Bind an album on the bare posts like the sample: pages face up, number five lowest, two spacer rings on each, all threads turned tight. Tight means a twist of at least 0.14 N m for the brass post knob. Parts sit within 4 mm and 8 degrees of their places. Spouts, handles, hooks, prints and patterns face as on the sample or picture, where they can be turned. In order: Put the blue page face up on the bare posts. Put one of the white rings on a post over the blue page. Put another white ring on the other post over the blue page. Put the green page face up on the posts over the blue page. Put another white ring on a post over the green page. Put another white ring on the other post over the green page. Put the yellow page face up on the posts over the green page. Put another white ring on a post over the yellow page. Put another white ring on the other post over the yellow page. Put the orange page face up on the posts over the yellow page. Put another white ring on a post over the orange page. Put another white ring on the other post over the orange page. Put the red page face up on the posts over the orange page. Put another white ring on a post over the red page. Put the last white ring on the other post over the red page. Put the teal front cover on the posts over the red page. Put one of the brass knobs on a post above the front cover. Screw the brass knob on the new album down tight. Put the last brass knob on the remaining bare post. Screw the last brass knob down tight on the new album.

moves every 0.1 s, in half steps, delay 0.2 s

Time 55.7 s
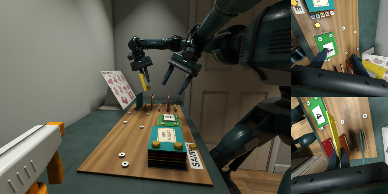C512 R505518432536592484412539526008e549463479 L528518384453587517427451548066e548463299

R568510412487516464500e484514486 L508496508518500507500
R568512412489516466500
R566512412489514468500
R560510420489512470500
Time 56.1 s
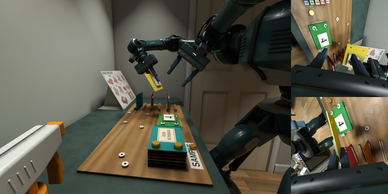C512 R518518413556578472428562530008e545465475 L531513387447579531431439539066e548464296

R546506439491510476500
R529504461492508484500
R512502482
R504502494
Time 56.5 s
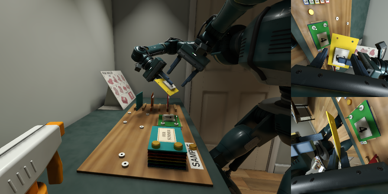C512 R530520398567563462444577530008e543469473 L531513387447579530431439539066e548464296

hold
hold
hold
L496508502
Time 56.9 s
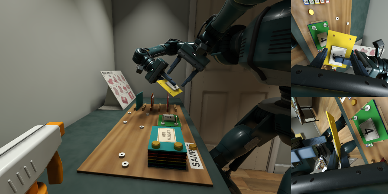C512 R531520397568562460446579530008e542469473 L531514387447579530431439540066e548464296

L490518506
L484528512
L480534513
L484528512
L488518508
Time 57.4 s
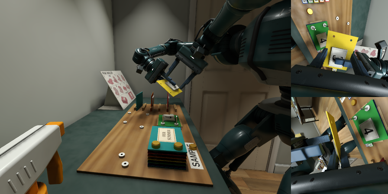C512 R531520397568562460446579530008e543469473 L528518388447579530431439540066e548467298

L494508504
hold
hold
L500500500500500502479
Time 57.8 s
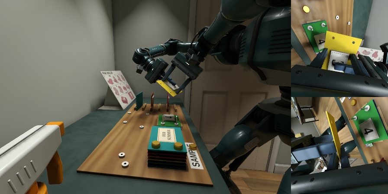C512 R531520397568562460446579530008e543469473 L526521390447579530431439540066e547469299

hold
hold
hold
hold
